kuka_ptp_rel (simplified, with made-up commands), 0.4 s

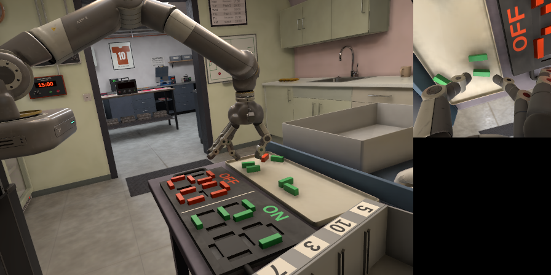R joints -26 59 -36 82 22 63 156, 687 41 54, -4 0 -100, -97 23 4, 47, tips 0 -36 176, 30 122 159, 0 34 178, -30 122 160. Torso joints 842. Camera 398 -765 337, 19 95 -24, 97 -22 -11

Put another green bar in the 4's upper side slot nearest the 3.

PTP_REL {A1 0.46, A2 1.70, A3 0.68, A4 -0.24, A5 1.46, A6 -1.70, A7 -0.03}
GRIP(47.2)
